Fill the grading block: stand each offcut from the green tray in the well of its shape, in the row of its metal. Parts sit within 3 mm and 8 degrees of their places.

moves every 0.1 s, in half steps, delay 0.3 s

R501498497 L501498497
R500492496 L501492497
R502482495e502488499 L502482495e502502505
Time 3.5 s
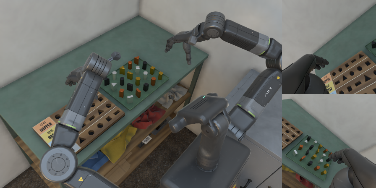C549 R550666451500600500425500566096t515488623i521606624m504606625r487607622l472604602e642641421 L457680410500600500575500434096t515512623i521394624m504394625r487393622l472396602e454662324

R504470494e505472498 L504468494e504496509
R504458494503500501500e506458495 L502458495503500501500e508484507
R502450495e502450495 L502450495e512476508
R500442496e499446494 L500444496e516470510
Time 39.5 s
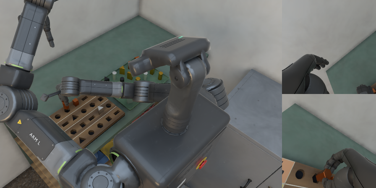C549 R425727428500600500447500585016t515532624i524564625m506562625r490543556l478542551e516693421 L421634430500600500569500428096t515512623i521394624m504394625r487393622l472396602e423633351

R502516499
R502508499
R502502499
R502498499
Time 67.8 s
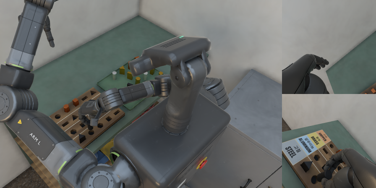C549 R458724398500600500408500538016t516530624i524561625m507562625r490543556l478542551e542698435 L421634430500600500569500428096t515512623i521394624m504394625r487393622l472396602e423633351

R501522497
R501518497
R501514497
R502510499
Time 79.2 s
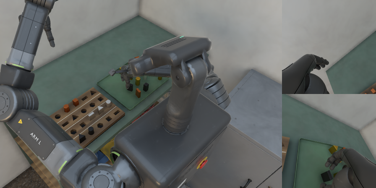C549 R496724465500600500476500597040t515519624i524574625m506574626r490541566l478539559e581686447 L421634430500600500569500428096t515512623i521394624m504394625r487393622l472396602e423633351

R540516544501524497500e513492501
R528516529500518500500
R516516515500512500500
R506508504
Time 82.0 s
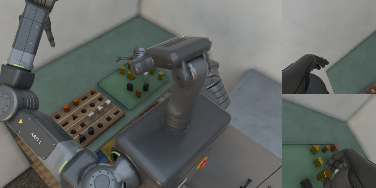C549 R500718474500600500486500599016t515533624i524565625m505562625r490542556l478542551e580683449 L421634430500600500569500428096t515512623i521394624m504394625r487393622l472396602e423633351

R411496429501464502500t501514495m500494497e429514495
R411496429501468502500i499491497e423512491
R409498429500474500500t501513496m501495498e417512487
R412500432500478500500t501514496e417510483
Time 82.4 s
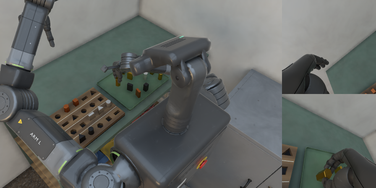C549 R483718461501600500462500592016t515532624i524565625m505562625r490543556l478542551e569686449 L421634430500600500569500428096t515512623i521394624m504394625r487393622l472396602e423633351

R424504440500480500500t502516495i498491497m500494498e431508483
R442504454501484502500e450506486
R464506470501490502500e471504489
R480506480499494503500
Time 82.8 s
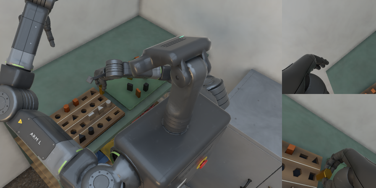C549 R464718446501600500443500582016t515532624i524564625m506562625r490543556l478542551e553688446 L421634430500600500569500428096t515512623i521394624m504394625r487393622l472396602e423633351

R491502491
hold
R502496499500500500500
hold
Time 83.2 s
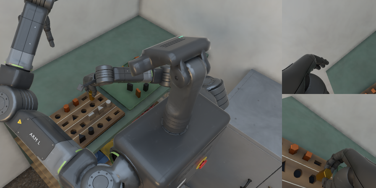C549 R455720439500600500436500577016t515532624i524565625m506562625r490543556l478542551e545689443 L421634430500600500569500428096t515512623i521394624m504394625r487393622l472396602e423633351

R501500497t501515495
R501516497500508500500
R503534497500516500500
R503540497500514500500
R501536497
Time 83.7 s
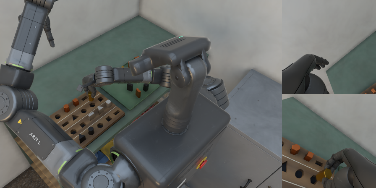C549 R454721439500600500437500577016t515532624i524564625m506562625r490543556l478542551e545689443 L421634430500600500569500428096t515512623i521394624m504394625r487393622l472396602e423633351

R501528497
R502522499
R502518499
R502516499
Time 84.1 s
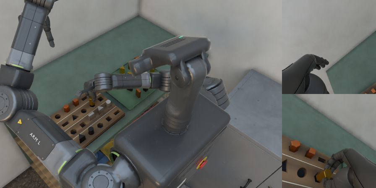C549 R455730438500600499443500582016t515532624i524564625m506562625r490543556l478542551e545694440 L421634430500600500569500428096t515512623i521394624m504394625r487393622l472396602e423633351

R501510497
R501504497
hold
hold
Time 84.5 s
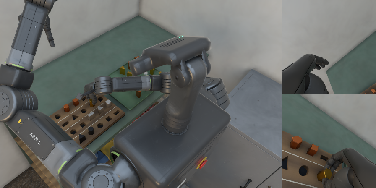C549 R455734439500600500443500582016t515532624i524564625m506562625r490543556l478542551e546695439 L421634430500600500569500428096t515512623i521394624m504394625r487393622l472396602e423633351

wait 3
R502496499
hold
R502496499
hold
hold
R499498498t501511497i499493498m500495498
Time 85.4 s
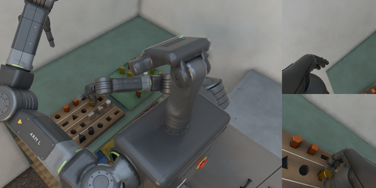C549 R455734439500600500443500582016t515532624i524564625m506562625r490543556l478542551e546695439 L421634430500600500569500428096t515512623i521394624m504394625r487393622l472396602e423633351

R500500500t500504499i500498499m500498499
R502498499t500499500i500501500m500501500
R502496499t500499500m500502500
R501494497t500499500i500502500m500502500
R501490497t500498500i500503500m500503500
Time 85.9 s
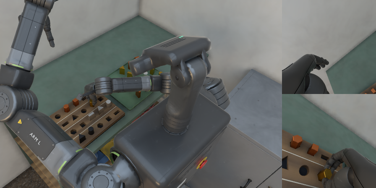C549 R455734439500600500443500582018t515531624i524565625m506563625r490543556l478542551e546695439 L421634430500600500569500428096t515512623i521394624m504394625r487393622l472396602e423633351

R501478497t500495500i500505500m500506500r500499501l500499501
R503466501502498499500t500494500i500503500r500499502
R510458507502488499500r500498506l501498505e510476522
R520460515500476500500r500499504l501499504
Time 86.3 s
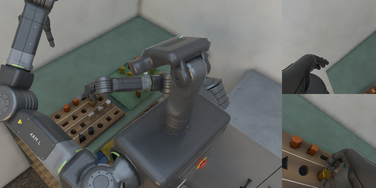C549 R455733439500600500443500582023t515529624i524568625m506566625r490543556l478542551e546695439 L421634430500600500569500428096t515512623i521394624m504394625r487393622l472396602e423633351

R531470525500468500500m501501500l501499506
R540482530498464501500r500498503
R543490533500460500500r500498503l500499503
R545496532500460500500r500499503
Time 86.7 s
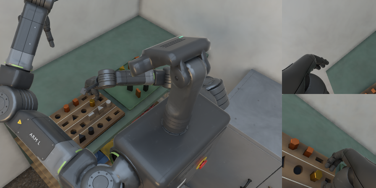C549 R457725441500600500433500575031t515524624i524570625m506570625r490541561l479540555e548691443 L421634430500600500569500428096t515512623i521394624m504394625r487393622l472396602e423633351

R544498530500460500500l500500501
R546498530498460501500
R547498527500460500500r500501501
R549498526500460500500r500501501
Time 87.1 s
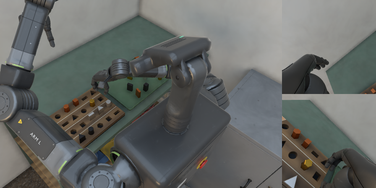C549 R467724449500600500415500553032t515524624i524570625m507571625r490539564l478539559e563686448 L421634430500600500569500428096t515512623i521394624m504394625r487393622l472396602e423633351

R549498522500460500500r500501501
R551496521500460500500
R551498516500460500500
R552498514500458500500
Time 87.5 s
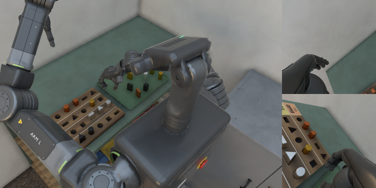C549 R478724455500600500402500522032t515524624i524570625m507571625r490540566l478539560e580678451 L421634430500600500569500428096t515512623i521394624m504394625r487393622l472396602e423633351

R553498511500460500500
R554498508500460500500
R554500504499458498500
R554502502499460498500
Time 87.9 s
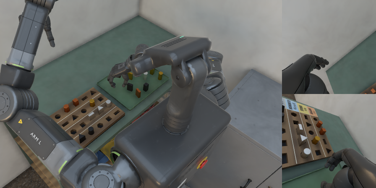C549 R489724459499600500400500493032t515524624i524570625m507571625r490540566l479539560e590673451 L421634430500600500569500428096t515512623i521394624m504394625r487393622l472396602e423633351

R554504502500462500500
R553506500500466500500
R552510498500468500500
R550514499500472500500
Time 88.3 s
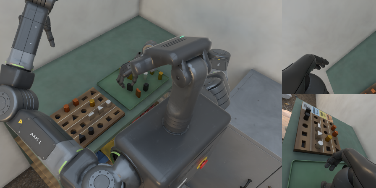C549 R499724461500600500405500468032t515524624i524570625m507571625r490540566l478539560e594671450 L421634430500600500569500428096t515512623i521394624m504394625r487393622l472396602e423633351

R538518496500480500500
R523514498502488499500
R509508496
R503500497500498500500
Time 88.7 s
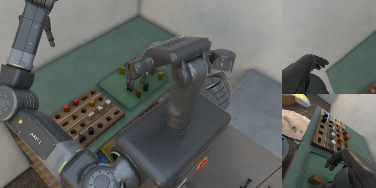C549 R510727461499600500414499448032t515524624i524570625m507571625r490540566l479539560e599669449 L421634430500600500569500428096t515512623i521394624m504394625r487393622l472396602e423633351

hold
hold
R499514498t500502500i500498500m500498500
R499528498501498497500t500507500i500493500m500492500
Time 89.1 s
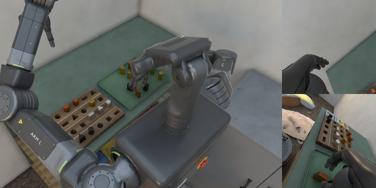C549 R512729461499600500417499445032t515524624i524570625m507571625r490540566l478539560e601669448 L421634430500600500569500428096t515512623i521394624m504394625r487393622l472396602e423633351

R498530496t500511500i500489500m500489500
R498518496t500511500i500489500m500489500e496502502
R501508497t501502500i499499500m500499500
Rt501510497i499495498m499495498r500500498l500500498
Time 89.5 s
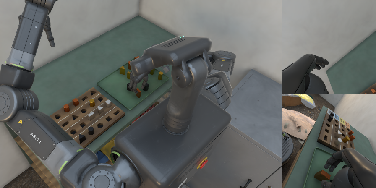C549 R512734461501600500417500444019t515530624i524564625m507564625r490540566l478539560e599671448 L421634430500600500569500428096t515512623i521394624m504394625r487393622l472396602e423633351

R501498497t502518493i498491497m499491496r500500497l501500497
Rt502523491i498488496m499488495r500500497
Rr500500497l501501497
Ri498489496r500500497
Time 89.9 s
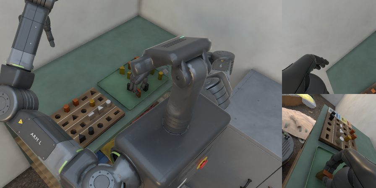C549 R512735461501600500417501444008t515536623i523559625m506559625r490540564l479539558e599671448 L421634430500600500569500428096t515512623i521394624m504394625r487393622l472396602e423633351

R499494498r500500497l500500498
R499488498r500500497l500500498
R499472498l500500498
R498456496501502502500i499488496r500501497l500501498
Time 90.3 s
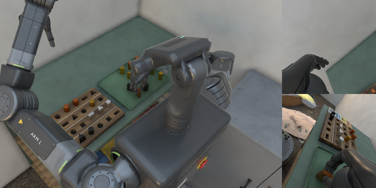C549 R512735461501600500417501444007t515537623i523558625m506558625r490540560l479540555e599671448 L421634430500600500569500428096t515512623i521394624m504394625r487393622l472396602e423633351

R495436494501508502500
R486426489500518500500
R465434476500528500500r499501499l500501499
R445456466500536500500
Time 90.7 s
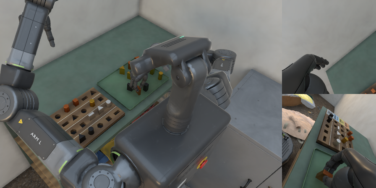C549 R511727461500600500416500446007t515537623i524558625m506558625r490541557l479541552e601668448 L421634430500600500569500428096t515512623i521394624m504394625r487393622l472396602e423633351

R432476461500538500500t502520492i497490496r500502499l500501499
R425490461500540500500
R422496463500540500500t502519493i498490496m500490496
R423498465500540500500
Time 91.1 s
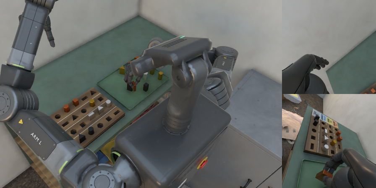C549 R501717455500600500405500468007t515537623i524558625m506558625r490542556l478542551e599667450 L421634430500600500569500428096t515512623i521394624m504394625r487393622l472396602e423633351

R423494471500540500500e433522513
R420494475499542503500
R417494483501542502500
R418498489500542500500t502518493i498491496m499491495
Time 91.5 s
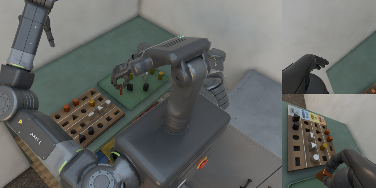C549 R487717449501600500400501492007t515536624i523558625m507558625r490543556l478542551e590671452 L421634430500600500569500428096t515512623i521394624m504394625r487393622l472396602e423633351

R416496494500540500500t502517494i498492497
R419498500500540500500m499492496
R418498504503540501500t502518493i499491497m499491496
R420500508503540501500t502519493
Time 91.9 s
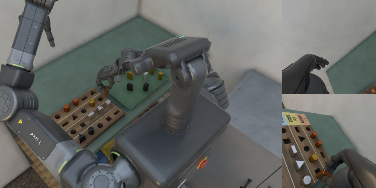C549 R467717446500600499403501526007t515536624i523558625m507558625r490543556l478542551e568678452 L421634430500600500569500428096t515512623i521394624m504394625r487393622l472396602e423633351

R427502509500540500500
R435506507500540500500
R454508505503532501500
R473506503503522501500t502517493i498490496
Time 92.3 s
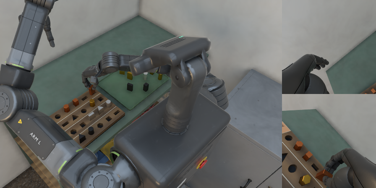C549 R452718447500600500413500550007t515536624i524558625m506558625r490543556l478542551e553681450 L421634430500600500569500428096t515512623i521394624m504394625r487393622l472396602e423633351

R490502502500512500500
R500498500500504500500
R502496499
Rt502519492m499490495
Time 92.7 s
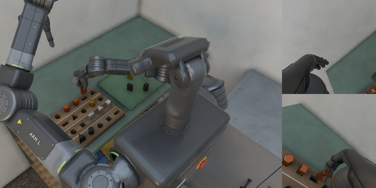C549 R443720448500600500425500567007t515536624i523558625m506558625r490543556l478542551e540683445 L421634430500600500569500428096t515512623i521394624m504394625r487393622l472396602e423633351

R501500497t502520492i498490496
R500516500i498489496
R500534500t503521492e503508497
R502540499
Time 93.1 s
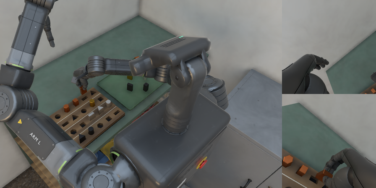C549 R443720449500600500426500567007t515536623i523558625m506558625r490543556l478542551e539683445 L421634430500600500569500428096t515512623i521394624m504394625r487393622l472396602e423633351

R502536499
R502530499
R501524497t502519492
R501518497
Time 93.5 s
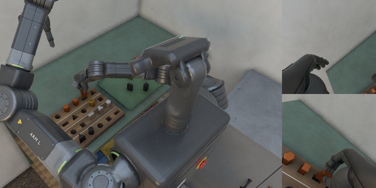C549 R443727449500600500426501567007t515537623i523558625m506558625r490543556l478542551e540685444 L421634430500600500569500428096t515512623i521394624m504394625r487393622l472396602e423633351

R501516497
R502510499
R502504499
hold
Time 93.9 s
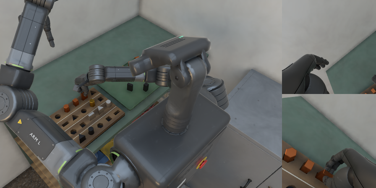C549 R443733449500600500426500567007t515537623i523558625m506558625r490543556l478542551e540688442 L421634430500600500569500428096t515512623i521394624m504394625r487393622l472396602e423633351

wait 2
R501500497t501510497i499494498m500495498
Rt500499500i500499500m500499500
Ri500501500m500501500
R502496499t500499500i500502500m500502500
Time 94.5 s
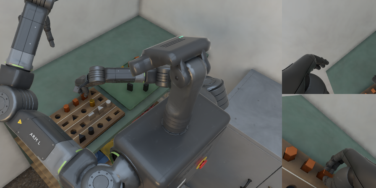C549 R443734449500600500426500567007t515536623i523558625m506558625r490543556l478542551e540688442 L421634430500600500569500428096t515512623i521394624m504394625r487393622l472396602e423633351

R500494500t500499500i500503500m500503500
R500490500t500498500i500503500m500503500
R501478497t500492500i500508500m500508500r500499504l501498502
R504464498l500499502
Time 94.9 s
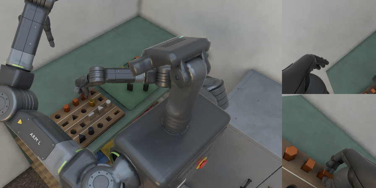C549 R443734449500600500426500567011t515534624i523560625m506560625r490543556l478542551e540688442 L421634430500600500569500428096t515512623i521394624m504394625r487393622l472396602e423633351

R509460505500490500500t500494500r500497504l501498506
R516462510500478500500r500499505l500500504
R527472521500468500500r500499505l500499502
R534482526500462500500i501500500r500500504l500500502
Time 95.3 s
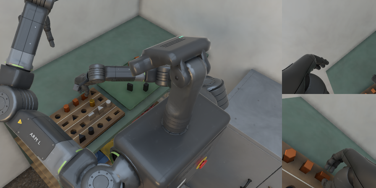C549 R443729449500600500425500567026t515527624i523568625m506568625r490542559l478541553e541686444 L421634430500600500569500428096t515512623i521394624m504394625r487393622l472396602e423633351

R537492527500462500500e551476525
R537494527500460500500
R538496527500460500500r500500501l500500502
R538496527498460501500
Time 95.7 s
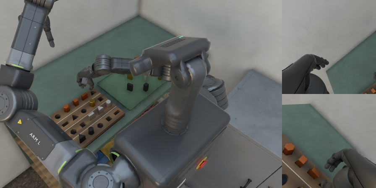C549 R449724454500600500412500547028t515525624i524568625m506568625r490540565l478540557e550682449 L421634430500600500569500428096t515512623i521394624m504394625r487393622l472396602e423633351

R539498524498462501500
R539498524500460500500l501499500
R540498521500460500500
R542496520500460500500
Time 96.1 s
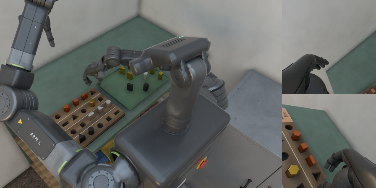C549 R456724459500600500403500523028t515525624i524568625m506568625r490540566l478540559e558679452 L421634430500600500569500428096t515512623i521394624m504394625r487393622l472396602e423633351

R543498518500460500500
R544498515500460500500
R545498512500460500500
R544498511500460500500
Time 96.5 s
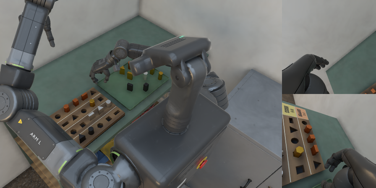C549 R464724465500600500400500495028t515525624i524568625m506568625r491540566l479539559e564676453 L421634430500600500569500428096t515512623i521394624m504394625r487393622l472396602e423633351

R544498511502460499500
R546498510502460499500
R546498505500460500500
R547498503500460500500
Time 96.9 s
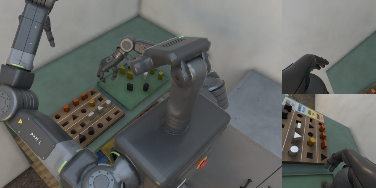C549 R475724469500600499407500463028t515525624i524568625m506568625r491540566l479539559e569675454 L421634430500600500569500428096t515512623i521394624m504394625r487393622l472396602e423633351

R547500501500460500500
R547502501499460498500
R546504499499462498500
R544506500502462499500
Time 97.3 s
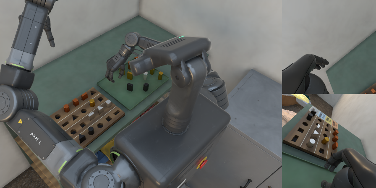C549 R483724470499600500420500441028t515525624i524568625m506568625r491540566l479539559e570675454 L421634430500600500569500428096t515512623i521394624m504394625r487393622l472396602e423633351

R546512499502460499500
R542514496500462500500e497492503
R531514497500470500500e495496502
R519510498500478500500
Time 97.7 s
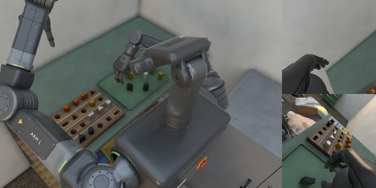C549 R493725471500600500440500420028t515525624i524568625m506568625r491540566l479539559e571674454 L421634430500600500569500428096t515512623i521394624m504394625r487393622l472396602e423633351

R509508496
hold
hold
hold
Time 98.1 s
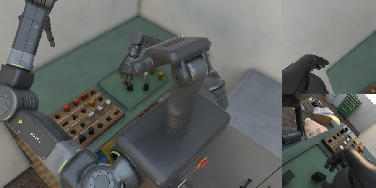C549 R500729471499600500461499408028t515525624i524568625m506568625r491540566l479539559e570674454 L421634430500600500569500428096t515512623i521394624m504394625r487393622l472396602e423633351

R501512497502498499500t500504500i500494500m501495500
R501528497t500510500i500489500m501489500
R500530496t500510501i500489500m500489500
R499520498t500508501i499494500m500495500
R499508498t500501500m500497500
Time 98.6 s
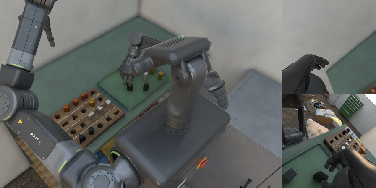C549 R501731471500600500462500408023t515527624i524565626m506566625r491540566l479539559e570675454 L421634430500600500569500428096t515512623i521394624m504394625r487393622l472396602e423633351

Rt501507497i499495498m500496498r500500499
Rt502515494i499491497m499492496r500500497l500500498
R501498497t502516494
Rt502517494i498492497m499492496r500500497l501500497
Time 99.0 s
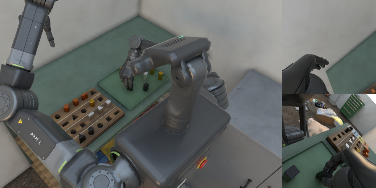C549 R501735471500600500462500407010t515533625i524558626m507558626r491540566l479539559e569677453 L421634430500600500569500428096t515512623i521394624m504394625r487393622l472396602e423633351

Ri498491497r500500497
R500494496l501501497
R498488496m500492497r499500497
R499476498
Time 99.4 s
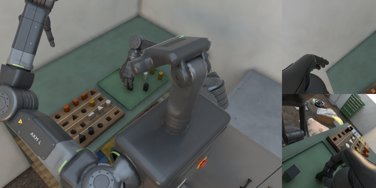C549 R501735471500600500462500408007t515535624i524557625m506557625r491540563l479539557e569677453 L421634430500600500569500428096t515512623i521394624m504394625r487393622l472396602e423633351

R499466498i498492497r500500497l500500498
R500462496t501515495r500501497l500500498
R500460496500502500500
R500460496500512500500t501513496i499493498m499493497l500501499
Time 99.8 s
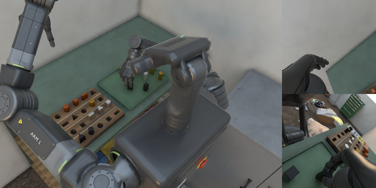C549 R501732471500600500462500408007t515535624i524556626m507557625r490540560l479540554e570675454 L421634430500600500569500428096t515512623i521394624m504394625r487393622l472396602e423633351

R497460493500522500500m499494497r500501499
R494464487500532500500t501512496i499494498l500501499
R492466482500538500500r499501499l500501499e538486501
R489472476500540500500t501511497m500495498r499502499
